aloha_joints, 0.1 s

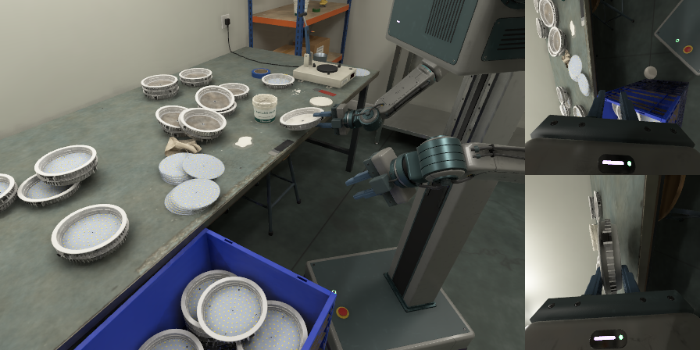R joints -53 12 105 -99 -47 39, 179 -445 829, 72 -64 -25, -20 16 -97, 32. L joints -36 0 137 37 -75 34, 286 120 941, 41 -58 -71, -41 58 -71, 26. Torso joints 881. Camera 607 657 1412, -15 -79 -59, -98 19 -1
[-0.629, 0.003, 2.397, 0.644, -1.306, 0.591, 0.24, -0.927, 0.210, 1.825, -1.725, -0.814, 0.686, 0.29, 0.881]

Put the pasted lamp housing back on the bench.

[-0.628, 0.003, 2.397, 0.643, -1.307, 0.592, 0.24, -0.891, 0.226, 1.659, -1.871, -0.950, 0.913, 0.18, 0.881]
